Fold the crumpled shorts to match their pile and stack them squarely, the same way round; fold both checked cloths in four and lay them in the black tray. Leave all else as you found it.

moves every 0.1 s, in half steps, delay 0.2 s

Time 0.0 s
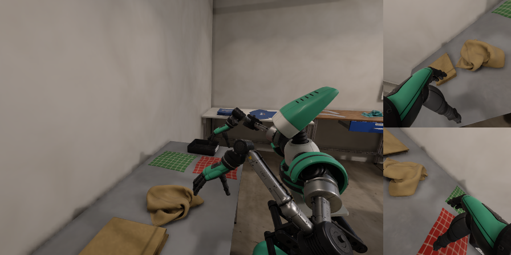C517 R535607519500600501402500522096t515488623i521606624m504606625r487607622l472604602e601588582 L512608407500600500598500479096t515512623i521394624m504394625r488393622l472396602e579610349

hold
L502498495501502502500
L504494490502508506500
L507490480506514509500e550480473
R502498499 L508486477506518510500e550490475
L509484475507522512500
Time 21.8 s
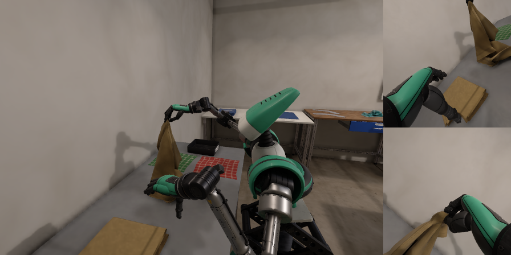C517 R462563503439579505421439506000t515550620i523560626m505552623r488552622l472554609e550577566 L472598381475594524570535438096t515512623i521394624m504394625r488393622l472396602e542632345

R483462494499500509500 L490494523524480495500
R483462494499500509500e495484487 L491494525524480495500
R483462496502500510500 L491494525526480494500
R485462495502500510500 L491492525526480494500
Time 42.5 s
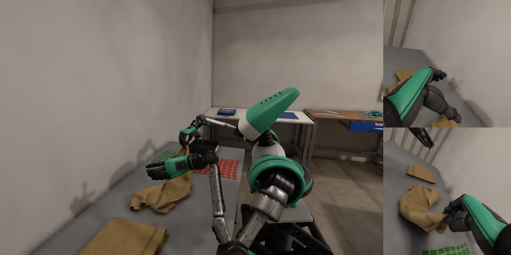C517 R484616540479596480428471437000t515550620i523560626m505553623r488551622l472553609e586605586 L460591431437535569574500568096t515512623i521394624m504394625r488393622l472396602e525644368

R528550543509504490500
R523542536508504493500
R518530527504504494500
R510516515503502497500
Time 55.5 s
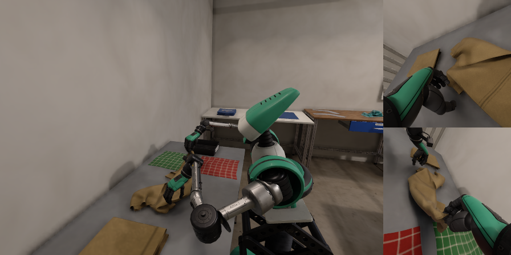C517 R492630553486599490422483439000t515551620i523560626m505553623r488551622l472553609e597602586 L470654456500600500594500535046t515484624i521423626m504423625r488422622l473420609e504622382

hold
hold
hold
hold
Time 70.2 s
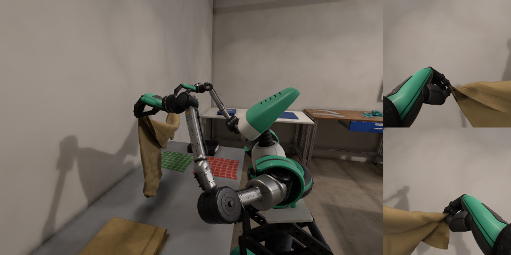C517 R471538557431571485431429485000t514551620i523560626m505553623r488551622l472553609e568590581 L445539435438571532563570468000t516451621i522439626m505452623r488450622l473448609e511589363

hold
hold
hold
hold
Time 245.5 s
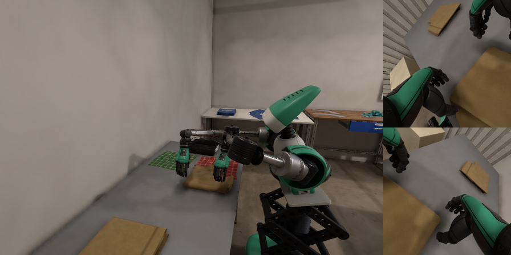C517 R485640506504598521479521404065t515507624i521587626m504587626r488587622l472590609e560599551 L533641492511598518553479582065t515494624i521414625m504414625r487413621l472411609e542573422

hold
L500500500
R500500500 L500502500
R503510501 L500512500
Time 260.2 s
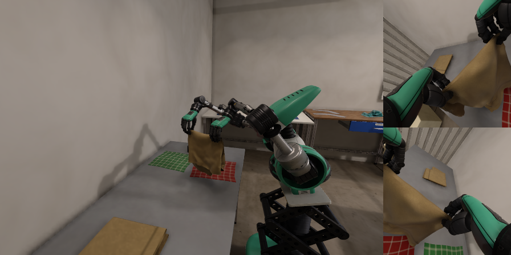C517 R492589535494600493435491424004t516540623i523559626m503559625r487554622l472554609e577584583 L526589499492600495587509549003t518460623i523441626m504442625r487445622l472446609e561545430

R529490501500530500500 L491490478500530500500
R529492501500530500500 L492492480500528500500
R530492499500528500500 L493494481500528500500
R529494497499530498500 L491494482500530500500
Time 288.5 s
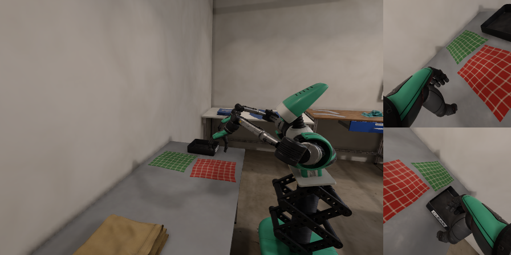C517 R564618621500600500400500508060t515509624i521584625m504584625r487584622l472587610e663593652 L533611513500600499591499459060t515491624i521416625m504416625r488415622l473413609e591577427

hold
hold
R504510488500502500500t500504500i500497500m500497500r500497500l500498500 L508512503500498500500t500496500i500504500m500503500r500503500l500504500
R505522470500504500500t500510500i500491500m500491500r500491500l500492500 L517528506500496500500t500490500i500509500m500509500r500509500l500510500
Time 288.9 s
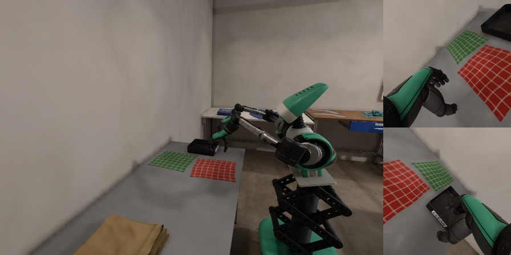C517 R564618621500600500400500508060t515509624i521584625m504584625r487584622l472587610e663593652 L533611513500600499591499459060t515491624i521416625m504416625r488415622l473413609e591577427

R510538451500506500500t500512500i500488500m500488500r500488500l500490500 L529548508500494500500t500487500i500512500m500512500r500512500l500512500
R512546439500506500500t500503500i500499500m500499500r500495500l500494499 L535558512500494500500t500497500i500501500m500501500r500506500l500504500
R514552432500508500500t501513498i500494499m500497499r500495500l500495499 L540564514502492499500t501487498i500506499m500502499r500505500l500503500
R514552432500508500500t500502500i500496500m500496500l500499500 L541566516502492499500t500499500i500503500m500503500l500502500
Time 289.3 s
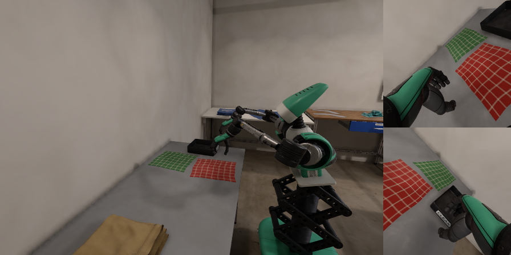C517 R565623614500600500401500511041t515519624i521575625m504575625r487575622l472578610e662594652 L537617514500600499592499462041t515481624i521425625m504425625r488425622l473424609e591578426

R514554432500508500500t500503500i500495500m500495500l500497500 L540566514500492500500t500497500m500505500e496508500
R514554432500508500500t499497500i500501500m500499500 L540566514500492500500m500504501e491506510
R514554432500508500500t500511498i500495499m500499500 L540566514500492500500t501491499i500504500m500501500e489506511
R514554432500508500500t499500500i500499500 L541568516500492500500t500500501i501500500m500501500
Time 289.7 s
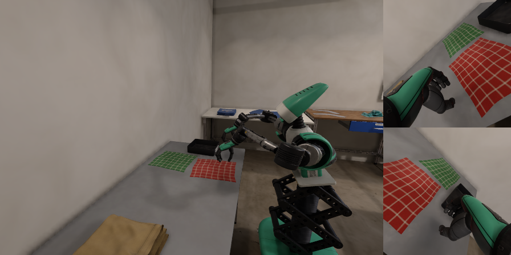C517 R567634600500600500401500516034t516523624i521571625m504572625r487572622l472575609e658595651 L545631517500600499594499467035t515477624i521428625m504427625r488428622l472426609e590581426

R513552430500508500500t500505500i500496500m500498500 L540566514501492502500
R514552432500508500500t500494501i500502500m500499500e446506483 L538564513500492500500i500498500
R512542444500506500500i500502500 L532552511502494499500t500502500
R510530459500504500500 L523538510502496499500
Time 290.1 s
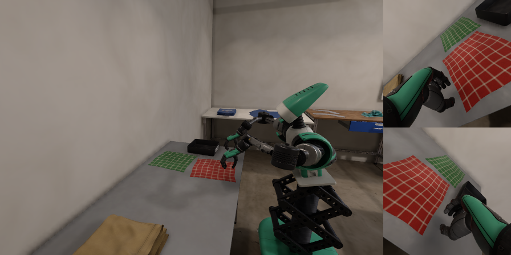C517 R570645587500600500403500522029t515527624i521569625m504571625r487572622l472574609e649597649 L553644520500600500596500473032t515476625i521429625m504429625r488428622l472426609e588583428

R504516479 L515520505
R501506493
hold
hold
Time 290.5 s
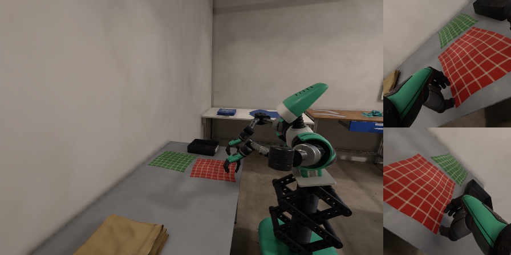C517 R571650580500600500403500525034t515523624i521571625m504571625r487572622l472574609e642598646 L557651521500600500597500475034t515477625i521429625m504429625r488428622l472426609e585586431

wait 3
L499500498
hold
R499500498
L500500500
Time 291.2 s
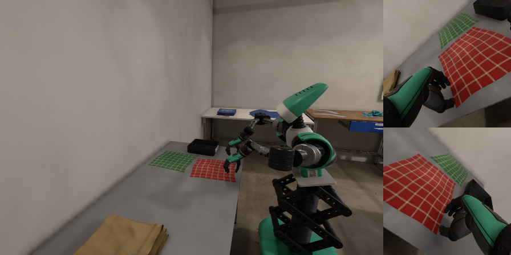C517 R571651580500600500403500525034t515522624i521571625m504571625r487572622l472574609e642598646 L557651521500600500597500475034t515477625i521429625m504429625r488428622l472426609e585586431

hold
hold
R506518498 L506520500
R510540494 L513540499
R515554490 L516554498e492514507
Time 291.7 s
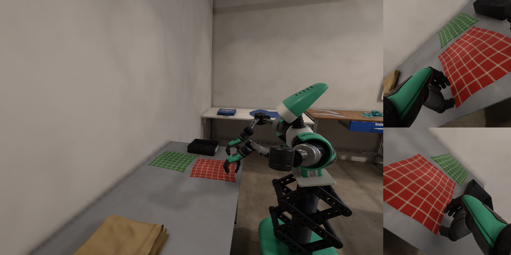C517 R571651580500600500403500525034t515522624i521571625m504571625r487572622l472574609e641598646 L557651521500600500597500475034t515477625i521429625m504429625r488428622l472426609e585586431

R513548490 L514548498
R509530494 L510530498
hold
R502500499
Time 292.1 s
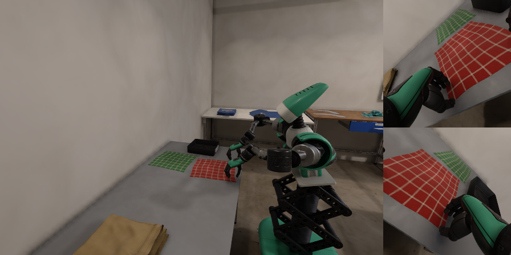C517 R573659578500600500403500525034t515522624i521571625m504571625r487572622l472574609e641602646 L559660521500600500597500475034t515477625i521429625m504429625r488428622l472426609e584589432

L500500500
hold
R500502500 L500502500
R500504500 L500504500
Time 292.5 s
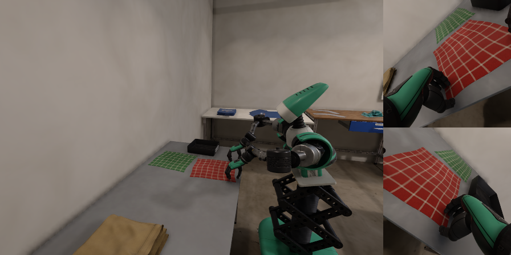C517 R574661578500600500403500525034t515522624i521571625m504571625r487572622l472574609e641603646 L560662521500600500597500475034t515477625i521429625m504429625r488428622l472426609e584590432

R500508500 L500506500
R500508500 L500508500
R500508500 L502508499
R500508500 L502508499
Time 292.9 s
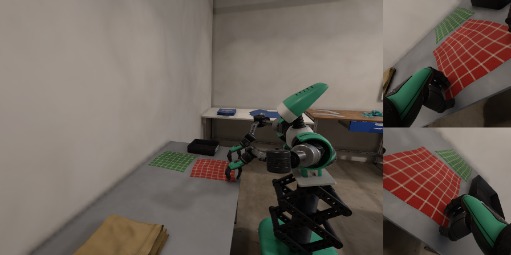C517 R574662578500600500403500525034t515522624i521571625m504571625r487572622l472574609e641603646 L560663521500600500597500475034t515477625i521429625m504429625r488428622l472426609e584590432

R500508500 L502508499
R500508500 L500508500
R502508499 L500508500
R502508499 L500508500
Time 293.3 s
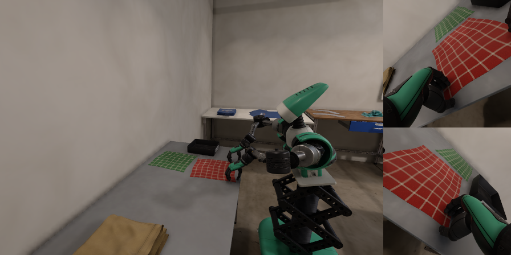C517 R574664578500600500403500525034t515522624i521571625m504571625r487572622l472574609e641604646 L560665521500600500597500475034t515477625i521429625m504429625r488428622l472426609e583591432

R500498500 L500500500
hold
Rm500501501
hold
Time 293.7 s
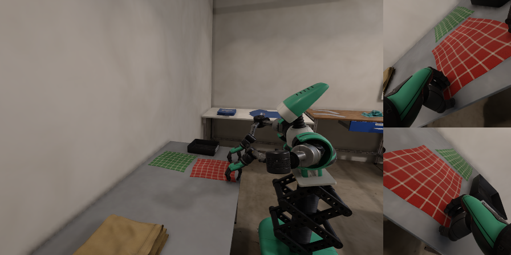C517 R574664578500600500403499525034t515522624i521572625m504571625r487572622l472574609e641604646 L560665521500600500597500475034t515477624i521429625m504429625r488428622l472426609e583591432

Lm501499501
hold
hold
R500502500 L502502499m500499501
R502504499 L502504499
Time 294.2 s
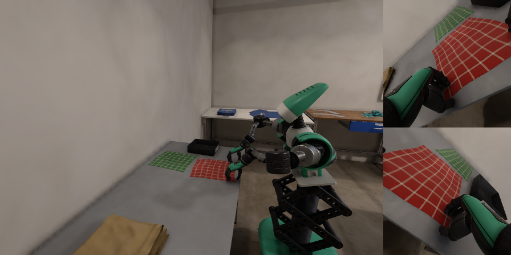C517 R574664578500600500403500525034t515522624i521572625m504571625r487572622l472574609e641604646 L560665521500600500597500475033t515477624i521429625m505429625r488428622l472426609e583591432

R502506499
hold
hold
R500506500499500498500i500501500r500498500l500498500 L500506500t500498500i500502500m499501500r500502500l500502500
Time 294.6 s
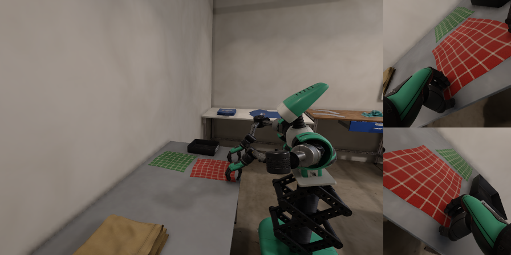C517 R574664578499600500403499525034t515522624i521572625m504571625r487572622l472574609e641605646 L560665521499600500597501475034t515477624i521429625m504429625r488428622l472426609e583591432

Rt500505500i500498500m500499500r500495500l500495500 Lt500495499i500501500r500506500l500506500
Rt500501500r500499500l500499500 Lt501491498i500503499m500502499
R502504499t500505499r500497500l500496500 L499504498t501487497i500505499m500503499
Rt501510498i500495499m500497500r500497500l500497500 Lt501487497i500506499m500504499r500502500
R502504499t501518495i500491498m500495499 Lt501485495i500509498m500505499l500501500
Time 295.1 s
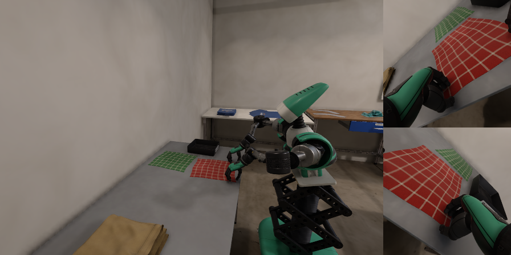C517 R574664578499600500403499525031t515525624i521570625m504571625r487569622l472571609e641605646 L560665521500600500597501475026t515472623i521431625m504431624r488433622l472432609e583591432

Rt502519495i500490498m500494499l500498500 Lt501493498i500505499m500503500r500502500l500502500
Rt499493502i500501501m500500501r500502500l500502500 Lt499512504i500497502m500499502r499500500l500500501
R500504500i500505502 L500504500m500497502r500498500l500498500
Rm500503502 Li500494502m500496502r500497500l500497500
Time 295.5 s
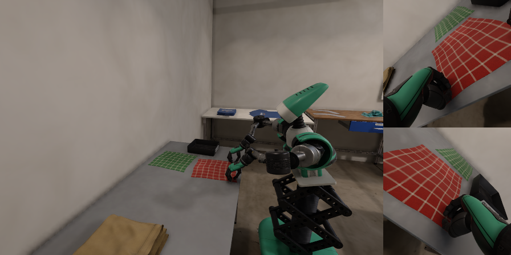C517 R574665578500600500403500525006t517542620i521561623m504565623r487566622l472568609e641605646 L560665521500600500597500475006t517458620i521438623m504436623r488435622l472433609e583592432

Rt500495501r500498500l500498500 Lt500503501i500497501m500498501r500501500l500501499
Rt500501500i500501500m500501501r500494500l500494500 Lt500498499i501500500m500500501r500506500l500506500
Rt500506499i500498500m500500501
Rt501507498 L500504500t500498500
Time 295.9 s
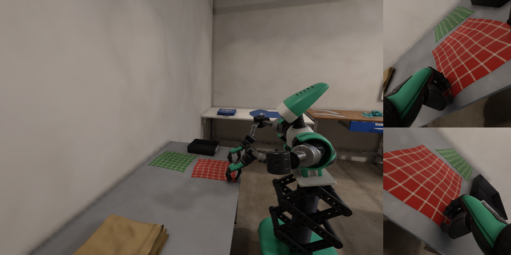C517 R574665578500600500403500525019t515531623i521564625m504566624r487567622l472569609e641605645 L560665521500600500597500475017t515468624i521436625m504435624r487434622l472432609e583592432

Rt501510498i500495499m500499500 Lt500496500i500501500
Rt501514496i500492498m500497499r500499500l500499500 Lt501491498i499504499m500502500
R502504499t502517494i500490497m500495499r500498500 Lt502483494i499509498m500504499
Rt502515493i499491497m500495499l500498500 L500506500t502481492i499511497m500506498r500501500l500501500
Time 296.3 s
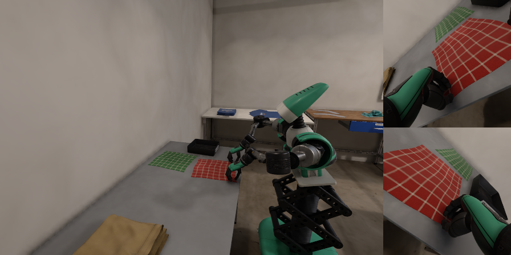C517 R573665578499600500403499525008t516539622i521561624m504564624r487562622l472564609e641605645 L560665521500600500597500475013t515465623i521437624m504436625r487439622l472437609e583592432

Rt502517492i499489496m500494499r500497500l500497500 L500504500t502481491i500511496m500506498r500502500l500502500
Rt501511495m500495499 Lt502486494i500509497m500505499r500502500l500502500
R500500500r500498500l500498500 L500500500t499514506i500497502m500498503r500501500l500501500
Rt502510496i500489497r500498500l500498500 Lt500511505m500496503r500502500l500502500
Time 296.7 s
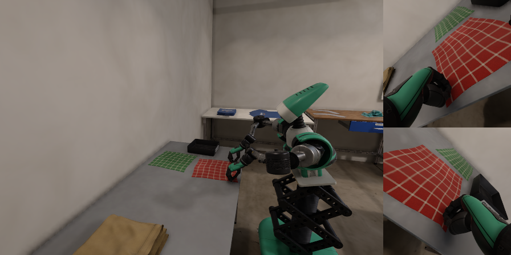C517 R574665578500600500403500525000t516550618i521557623m504558623r487560622l472561609e640605645 L560665521500600500597500475000t516451618i521443623m504442622r487440622l472438609e583592432

Rt503511495m500497499r500497500l500497500 Lt501498500i500504499m500500501r500503500l500503500
Ri499488496 Lt503479491i500511496m500505498r500504500l500504500
Rt503512494i499488495m500497499r500497500l501498500 Lt503476488i500512495m500506497
Rt500484506i500502501m500503503r500503500l501503500 Lt499511504i500497502m500498502r500497500l500497500
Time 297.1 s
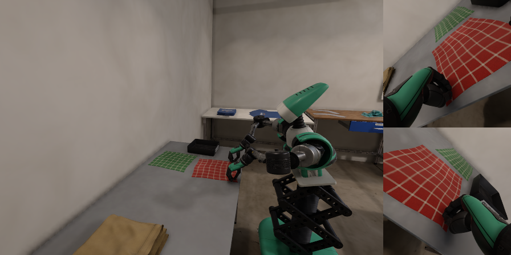C517 R574665578500600500403500525000t515551618i521557624m504556622r487557622l472559609e641605645 L560665521500600500597500475000t516456622i521444624m504442624r487443622l472441609e583592432

hold
R498498501i500503502 L498498501t500513504i499496502
R494488502 L494488500m500498501
R492482501t499492501i500506501m500506501r500504500l500504500 L492482501t500508501i500494501m500496501r500498500l500498500
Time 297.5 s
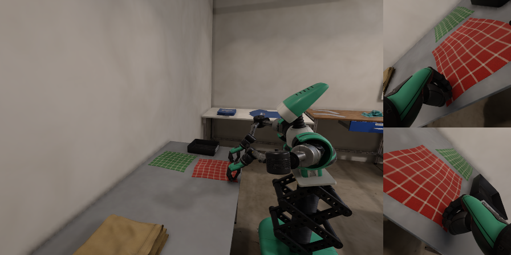C517 R574665578500600500403500525003t515539623i521557625m504557624r487558622l473560609e641605645 L560665521500600500597500475001t515459623i521444625m504443625r487441622l472440609e583592432

R491484499501500502500t500489500i500510500m500510500r500509500l500508500 L492484501501500502500t500511500i500491500m500491500r500492500l500492500
R493492499t500485500i500513500m500513500r500512500l500510500 L496494500t500514500i500488500m500487500r500491500l501490500
R493498499501500502500t500487500i500512500m500513500l500511500 L496498500501500504500t500514500i500487500m500487500r500487500l501488500
R492500497501500502500r500509500l500510500 L496500500m500490500r500490500l500490500
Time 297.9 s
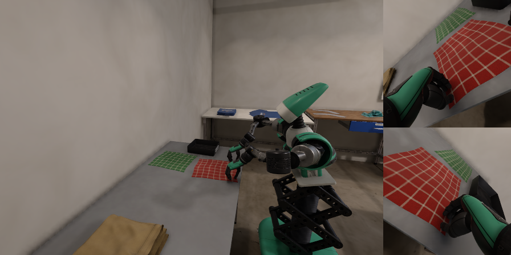C517 R572662578499600500403499525021t515529624i521565626m504565625r487565622l473566609e640604645 L558662521500600500597501475019t515470624i521435626m504437626r487436622l472434609e584591432

R492500497 L496500500m500495500r500493500
R493500499501500504500 L493500499501500502500
R493500499 L493500499
R495502498 L496500500499500503500
